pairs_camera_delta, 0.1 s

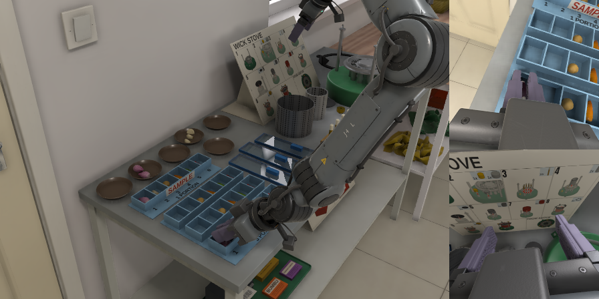R 253 -396 1529, -34 55 76, 53 -55 64, 94. L -8 186 1015, -64 39 66, 48 -47 74, 12. Base. Camera 739, 0 -84 -53

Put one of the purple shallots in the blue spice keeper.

R: position x=+0 y=+0 z=+0 | L: position x=-3 y=+2 z=+2 rotation rx=+0.0 ry=+0.0 rz=-0.1 grip=+3 | base forward=+0 left=+0 turn_left=+0.0
